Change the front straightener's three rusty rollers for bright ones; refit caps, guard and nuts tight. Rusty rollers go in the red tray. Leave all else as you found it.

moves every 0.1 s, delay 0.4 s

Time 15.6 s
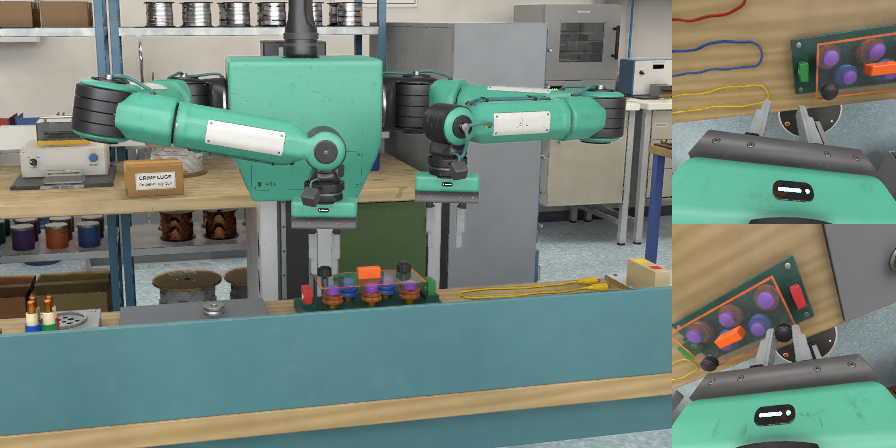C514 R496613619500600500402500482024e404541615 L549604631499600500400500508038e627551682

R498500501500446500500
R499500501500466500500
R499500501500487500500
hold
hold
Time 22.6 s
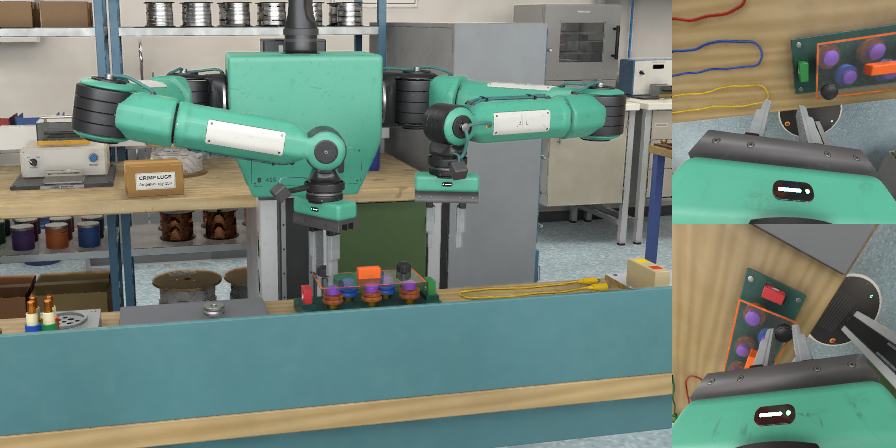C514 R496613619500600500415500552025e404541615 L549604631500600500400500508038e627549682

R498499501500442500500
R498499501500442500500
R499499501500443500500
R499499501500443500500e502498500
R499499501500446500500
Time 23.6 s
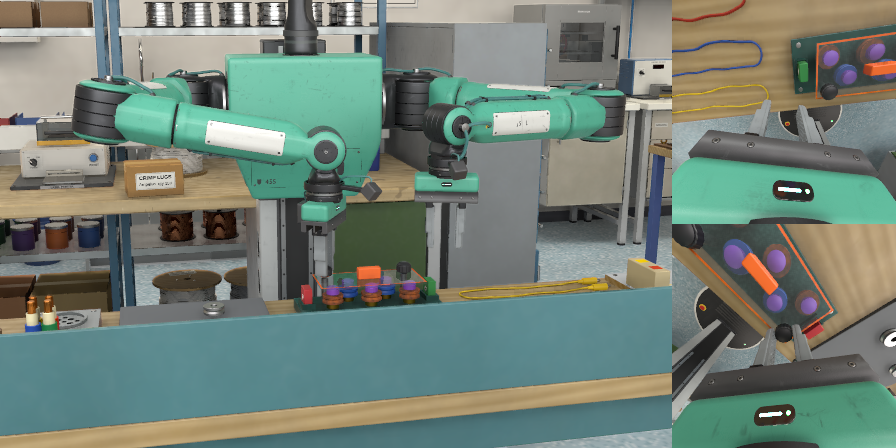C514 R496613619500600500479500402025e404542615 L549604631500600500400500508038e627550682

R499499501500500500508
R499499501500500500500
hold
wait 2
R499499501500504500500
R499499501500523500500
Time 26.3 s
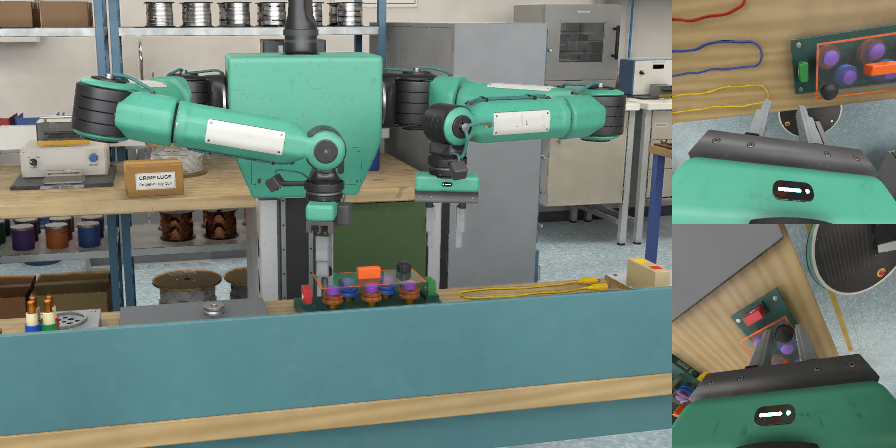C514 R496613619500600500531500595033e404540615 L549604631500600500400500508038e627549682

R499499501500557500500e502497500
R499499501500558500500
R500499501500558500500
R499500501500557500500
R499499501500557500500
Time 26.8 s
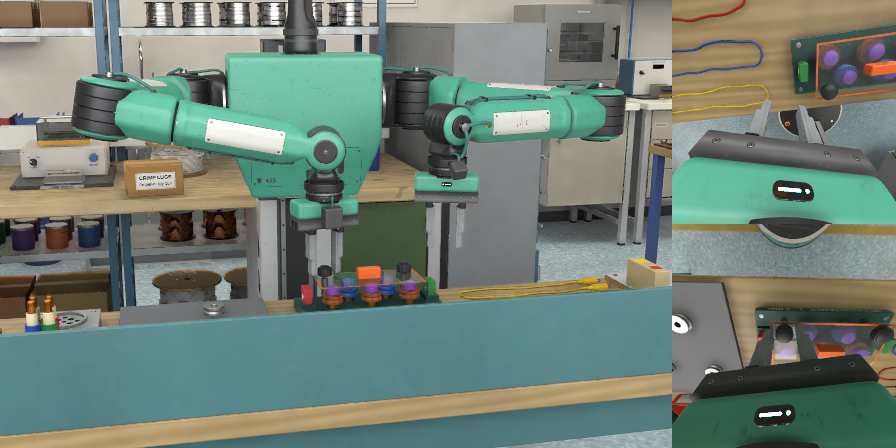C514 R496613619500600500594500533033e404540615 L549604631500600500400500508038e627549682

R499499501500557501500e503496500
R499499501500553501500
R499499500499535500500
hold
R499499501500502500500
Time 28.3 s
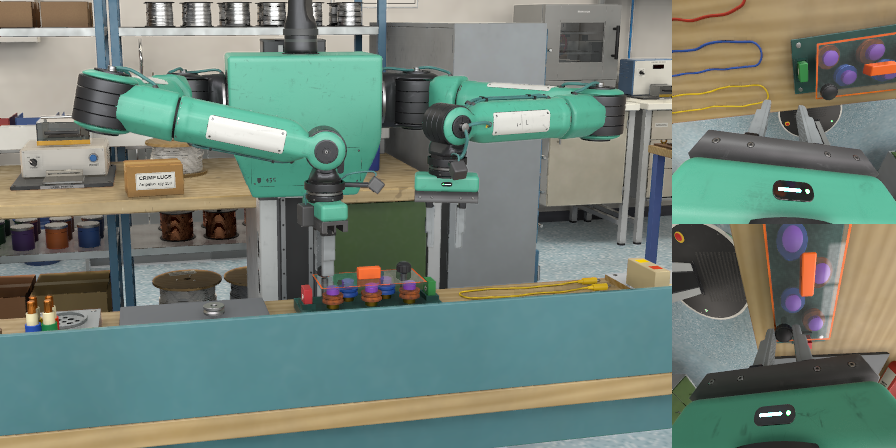C514 R496613619499600500537500407025e405538615 L549604631500600500400500508038e627549682

R499499502501442500500
R499499502501443500500e501500500
R499499502501443500500
R499499502500442500500
R499499502501442500500
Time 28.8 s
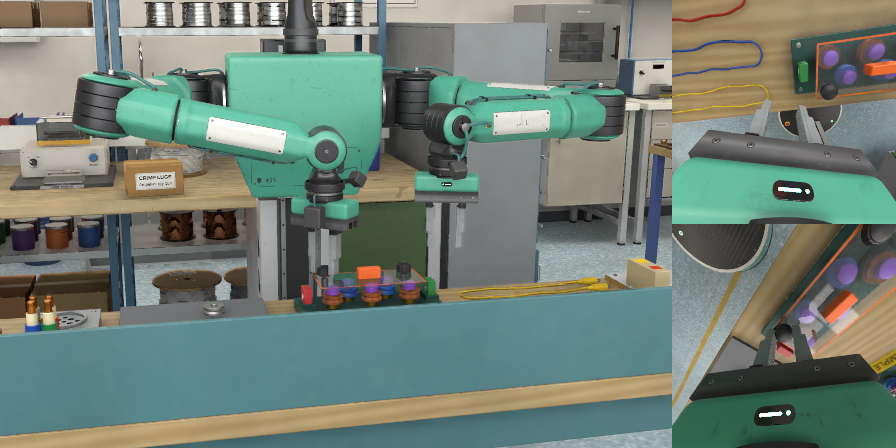C514 R496613619499600500596500472025e405539615 L549604631500600500400500508038e627549682

R498499502501443500500
R498499502501443500500e500501500
R498499501500442500500
R499499501501442500500
R498499501501443500500
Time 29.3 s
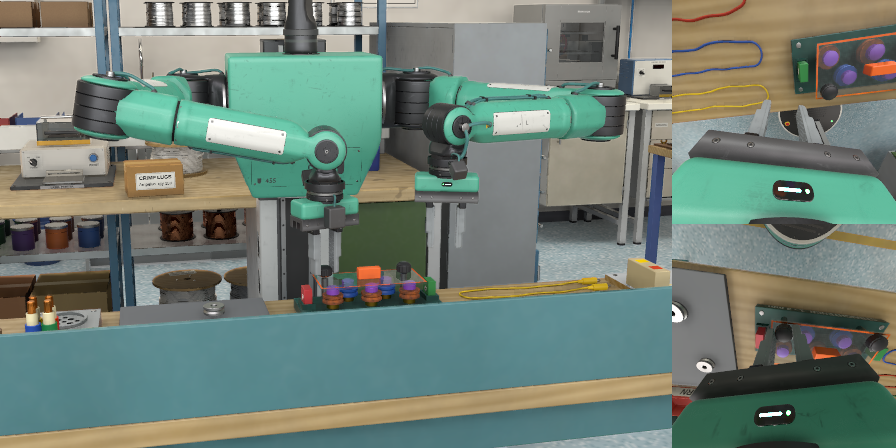C514 R496613619500600500574500568025e404540615 L549604631500600500400500508038e627549682

R498499501501443500500
R498499501501443500500e500501500
R498499501501443500500
R498499501501443500500
R498499501501443500500
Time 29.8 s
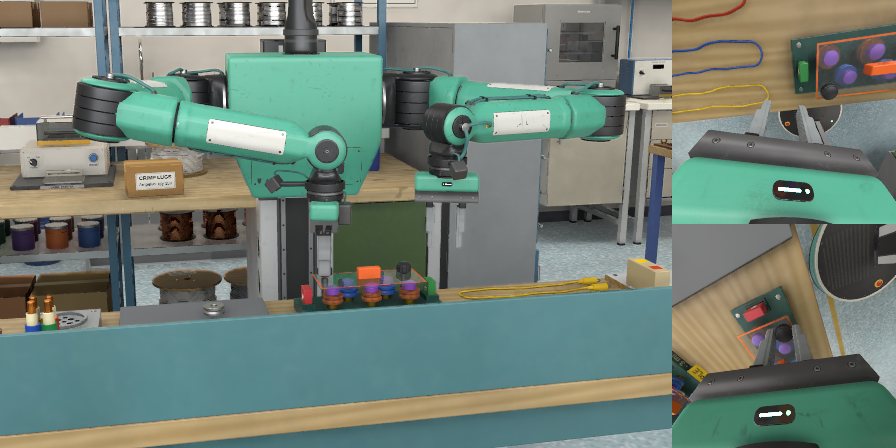C514 R496613619499600500479500598025e404541615 L549604631500600500400500508038e627549682

R498499501501442500500e500501500
R499499501501442500500
R499499501500443500500
R499499501500443500500
R499499501500443500500e501500500
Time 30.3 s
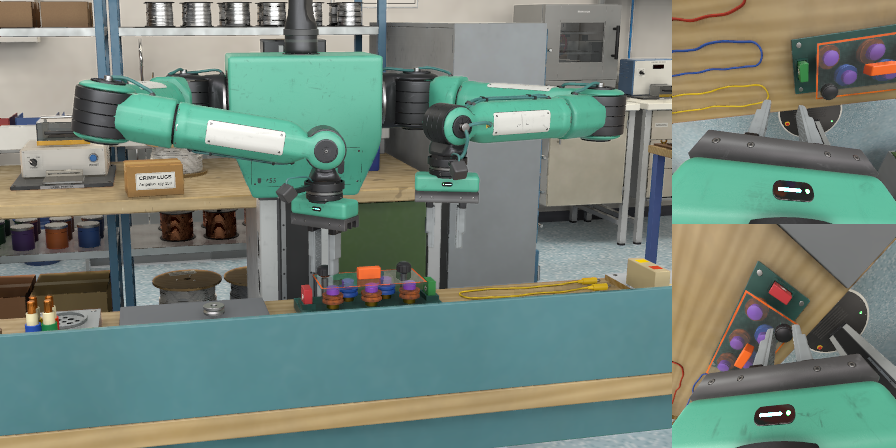C514 R496613619500600500410500543025e404542615 L549604631500600500400500508038e627549682

R499499501500442500500
R499499501500442500500
R499499501500443500500
R499499501500447500500e501499500
R499499501500465500500
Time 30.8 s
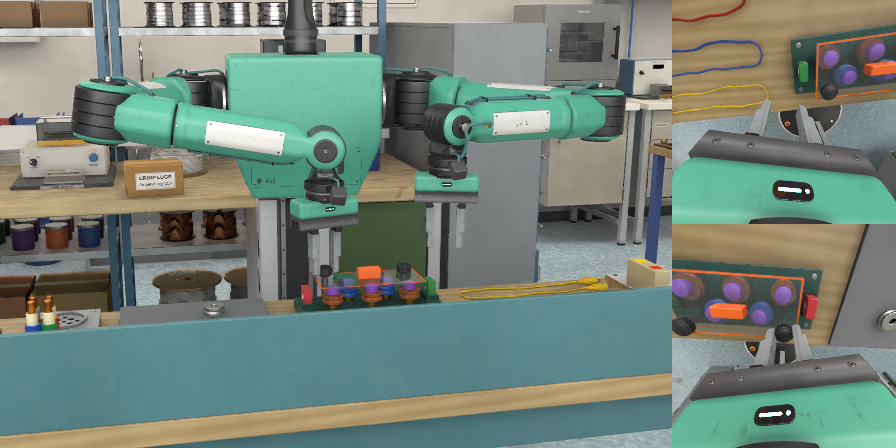C514 R496613619500600500423500437025e404542615 L549604631500600500400500508038e627550682

hold
hold
R499499501500500500500
hold
R499499501500500500510
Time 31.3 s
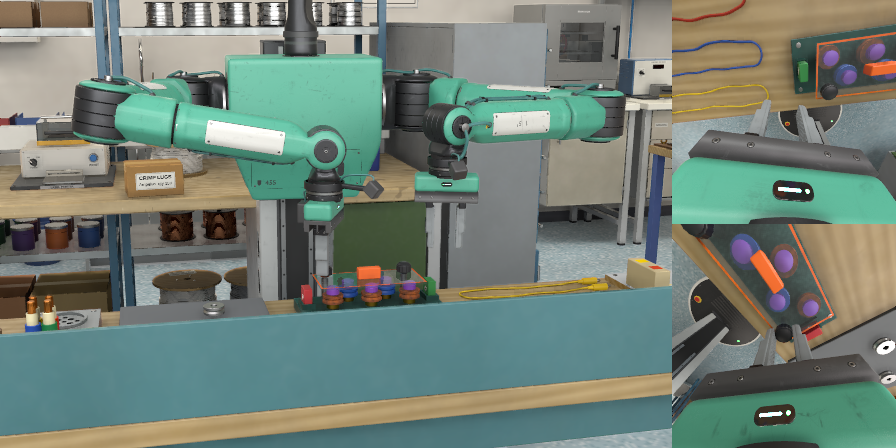C514 R496613619500600500484500401025e404542615 L549604631500600500400500508038e627550682

R499499501500500500508
hold
hold
R499499501500504500500
R499499501500523500500
R499499501500544500500
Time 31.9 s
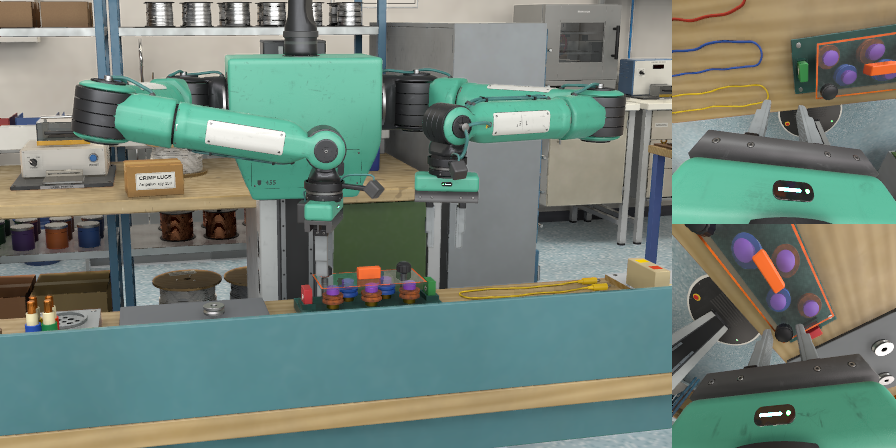C514 R496613619500600500484500401033e404542615 L549604631500600500400500508038e627550682

R499499501500555500500
R499499501500557500500e501498500
R499499501500557500500
R499499501499557500500
R499500501500557500500
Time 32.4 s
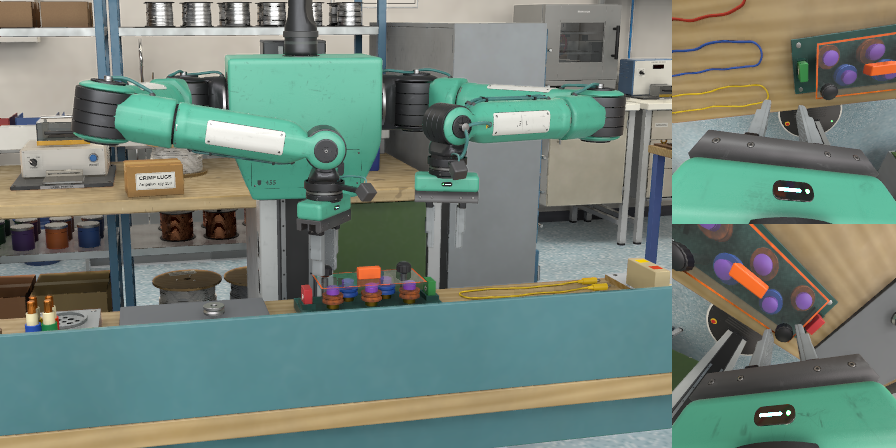C514 R496613619500600500437500422033e404542615 L549604631500600500400500508038e627550682

R499500501500557500500
R499500501500558500500e502498500
R499499501500558500500
R499499501500557500500
R499499501499557500500
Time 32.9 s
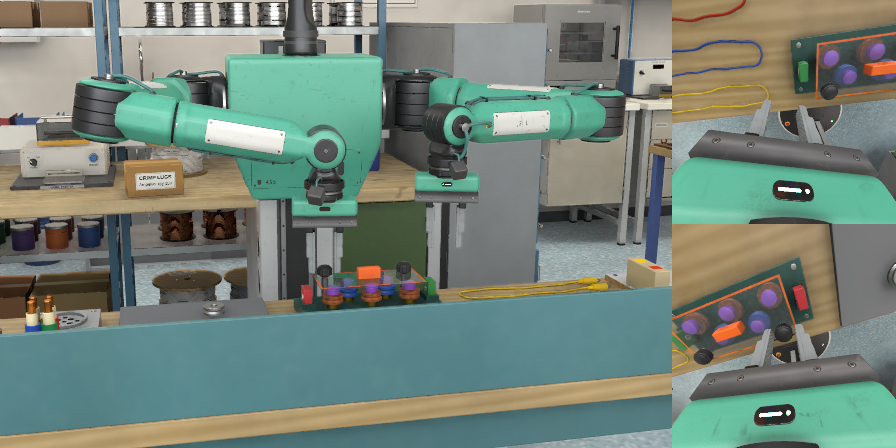C514 R496613619500600500401500513033e404541615 L549604631500600500400500508038e627550682

R499499501499557500500e502498500
R499499501500557500500
R499499501500557500500
R499499500500557500500e502497500
R499499500500558500500
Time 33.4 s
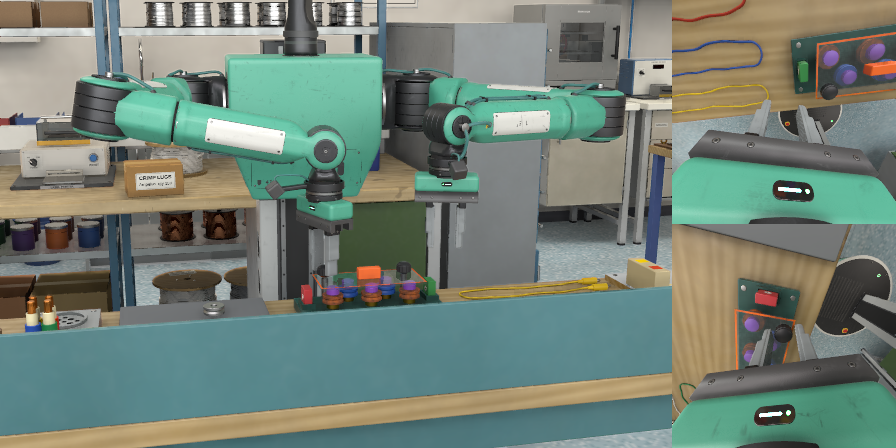C514 R496613619500600500460500592033e404540615 L549604631500600500400500508038e627550682

R499499501500557500500
R499500501499557500500
R499499501499557501500e503497500
R500499501500558500500
R500499501500557500500e502497500
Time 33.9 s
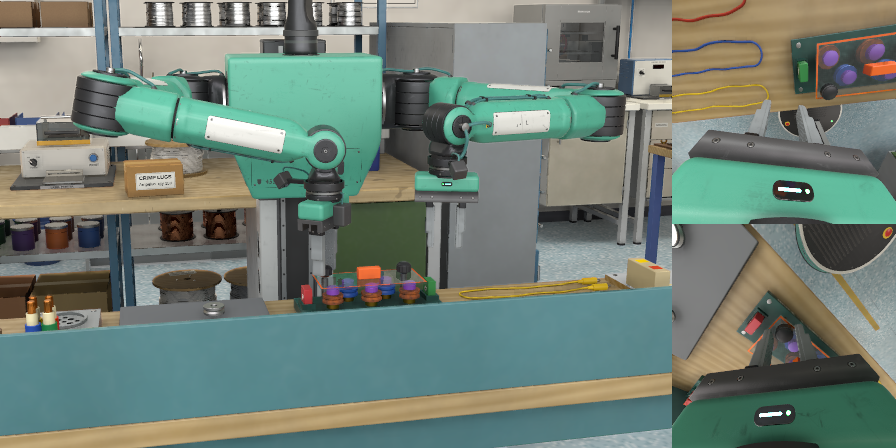C514 R496613619500600501558500581033e404538615 L549604631500600500400500508038e627550682

R499499501500557500500
R499499501500557500500
R499499501500558500500e502495501
R499499501500558500500
R499499501499557501500
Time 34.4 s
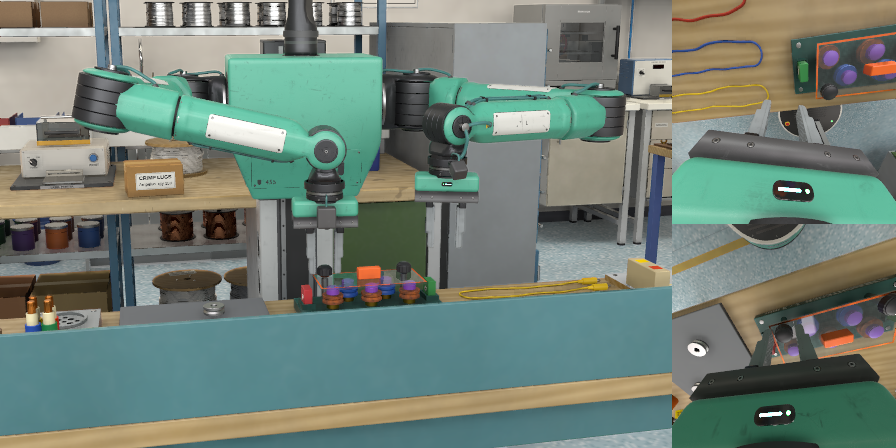C514 R496613619500600500600500492033e405537615 L549604631500600500400500508038e627550682

R499499501500553500500
R499499501500534500500
R499499501500514500500
hold
R499499501500500500500
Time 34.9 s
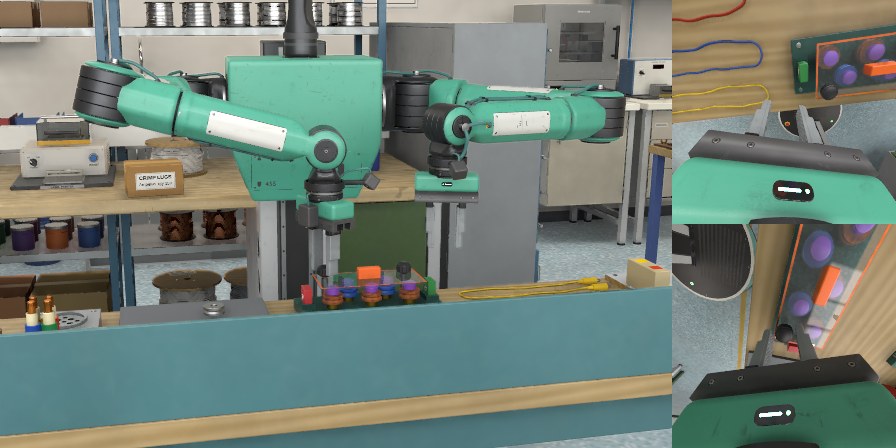C514 R496613619500600500547500412033e406534616 L549604631500600500400500508038e627550682

R499499501500500500467
hold
hold
hold
R499499501500496500500
R499499501500477500500
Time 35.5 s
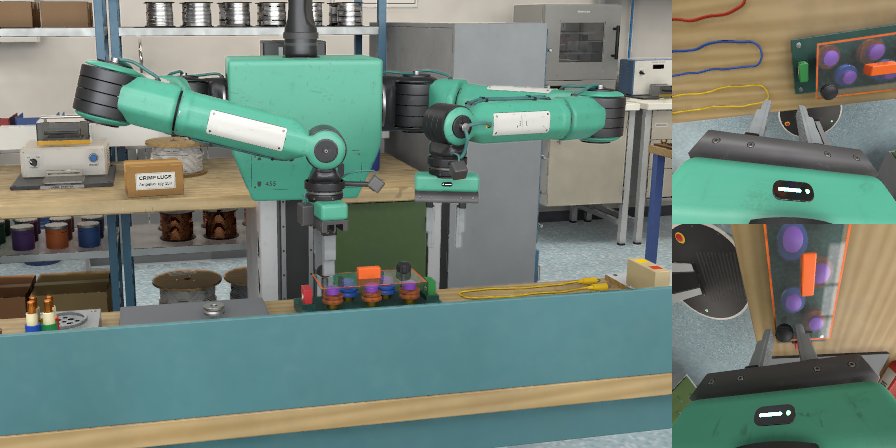C514 R496613619500600500535500406025e406534616 L549604631500600500400500508038e627550682

R499499501500456500500
R499499501500445500500e499504499
R499499501500443500500
R499499501500443500500
R499499501501443500500
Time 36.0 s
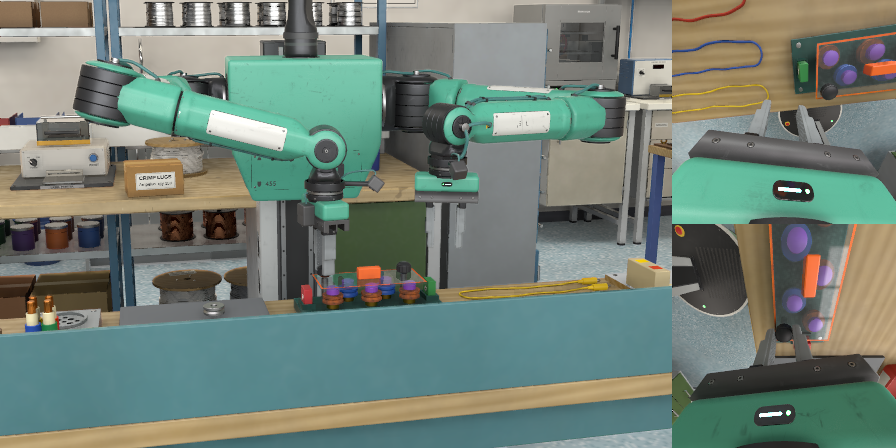C514 R496613619499600500554500416025e406535616 L549604631500600500400500508038e627550682

R499499501501442500500e499502500
R499499501500442500500
R499499501500443500500
R499499501501443499500
R499499501501443499500
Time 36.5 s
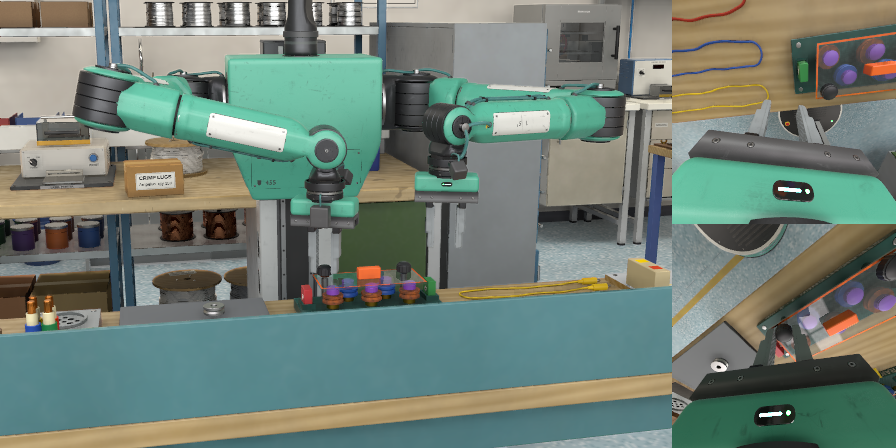C514 R496613619499600500600501502025e405537615 L549604631500600500400500508038e627550682

R499499501500442500500e500503499
R499499501500443500500
R499499501501442500500
R499499501501442500500
R499499501501442500500e499503500
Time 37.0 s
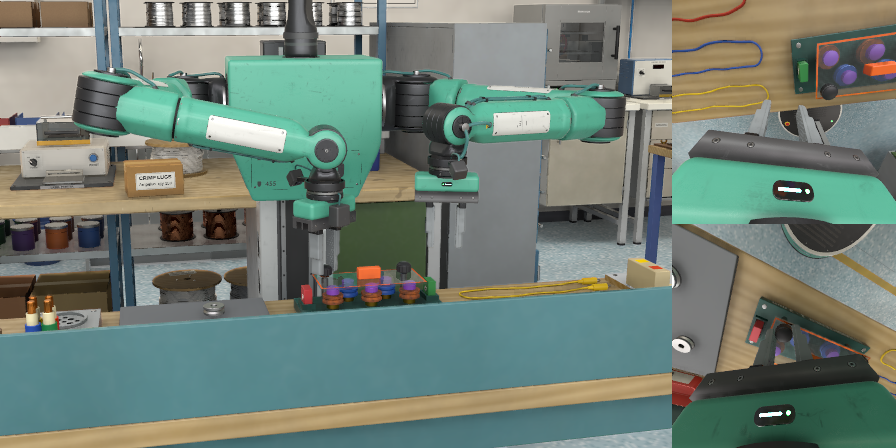C514 R496613619499600500550500587025e405539615 L549604631500600500400500508038e627550682

R499500501501443500500
R499500501501443500500
R499500501501443500500e500501500
R499500501501443500500
R499500501501442500500
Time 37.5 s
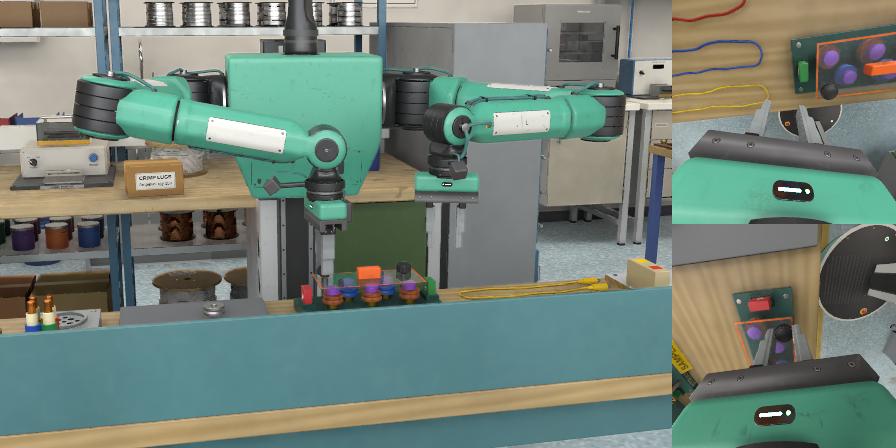C514 R496613619500600499451500587025e404540615 L549604631500600500400500508038e627550682

R499500501500442500500
R499500501500443500500
R499499501500443500500e501500500
R499499501500442500500
R499498501500442500500
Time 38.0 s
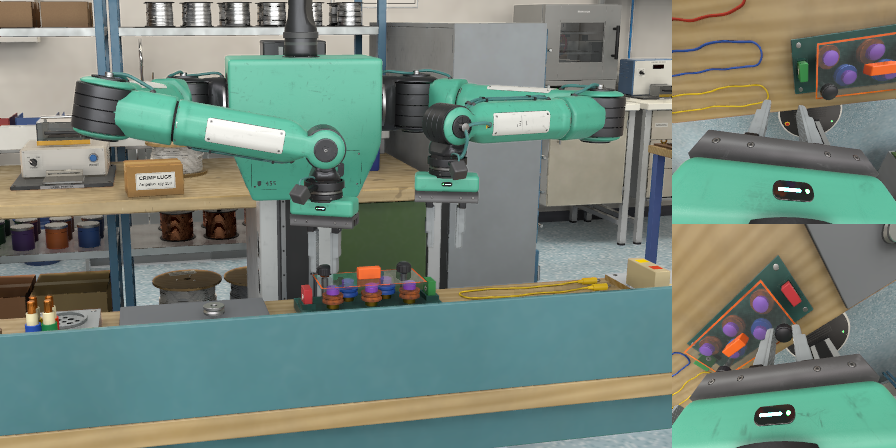C514 R496613619500600500400500503025e404541615 L549604631500600500400500508038e627550682

R499497501500443500500
R499497501500447500500
R499498501500466500500
R499499501500486500500
hold
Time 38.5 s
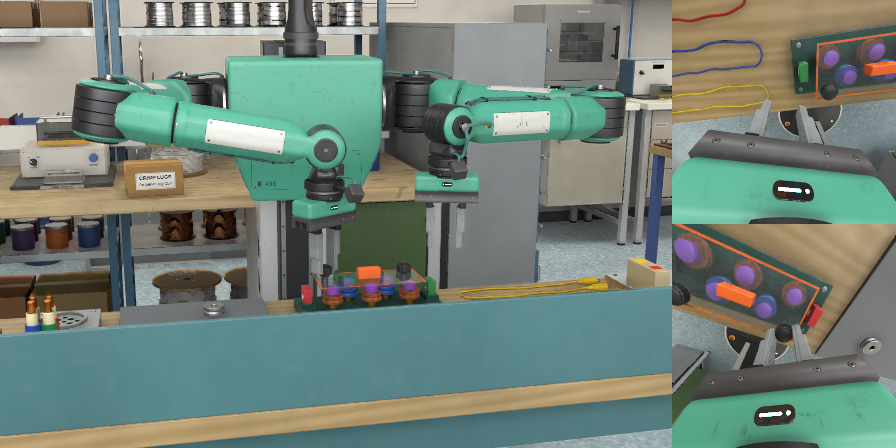C514 R496612619500600500446500416025e404542615 L549604631500600500400500508038e627550682

hold
R499494501e500495500 L493499499499508499500
R499489499500502499500e499491501 L484499497499517499500
R498486489500509499500e498493501 L470500494500520500500
R497488476500516500500 L460502492500520500500
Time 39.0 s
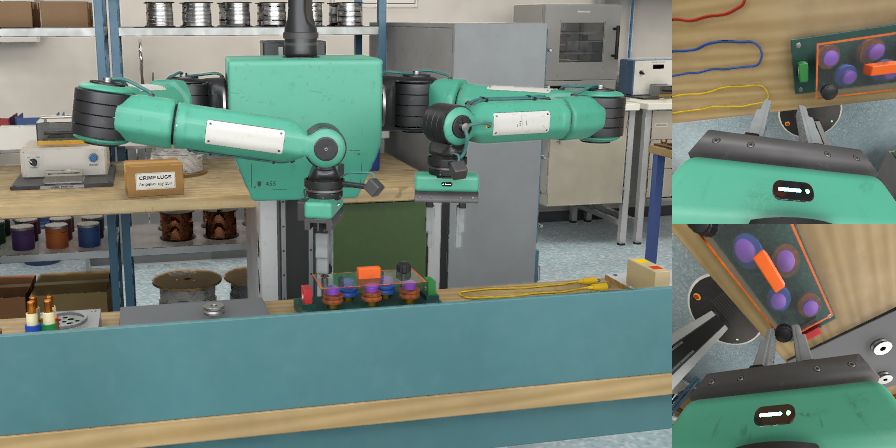C514 R496612619500600500484500401025e404542615 L549604631500600500400500508038e627550682

R496490461500519500500 L460507491500520500500
R496496451500520500500 L468514493500519500500
R496502447500520500500 L483517497500513500500
R497509449499520500500 L494516500499507500500
R497523458499520500500 L500512502
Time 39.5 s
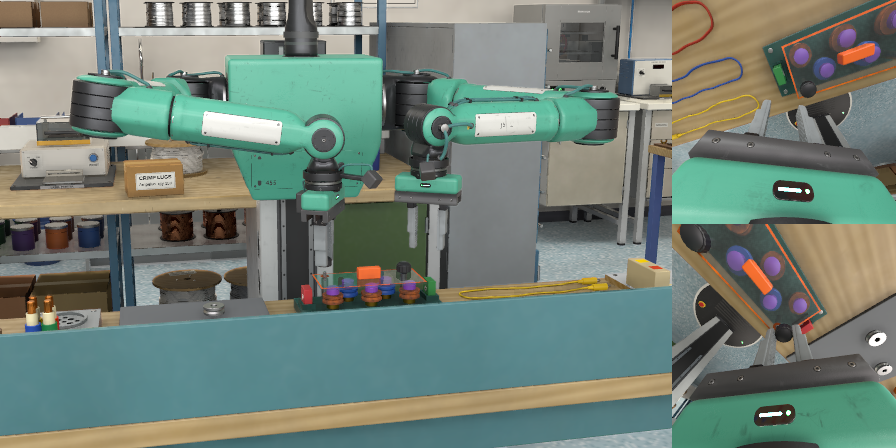C514 R496607612500600501469501405025e403539616 L537605628500600499407500536038e618551669

R497534468499520500500 L500507502500503500500
R497537482499517500500e510518498 L500503501500518500500e500499500
R499533493499514500500 L499501500500536500500
R500526500499508500500 L499499501500545500500
R500520502 L499499502500544500500
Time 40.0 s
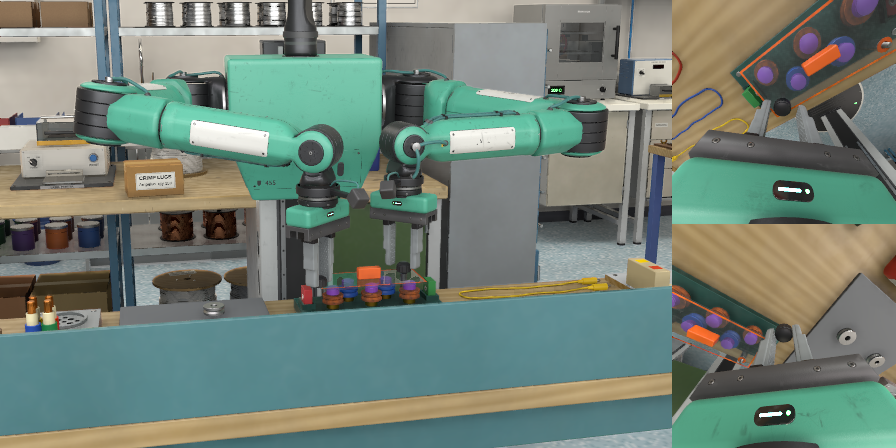C514 R495613587500600501438501422025e406545615 L531613626500600499414501551038e614555666

R499513501 L500498501500529500500
R499508501
hold
hold
L499500501
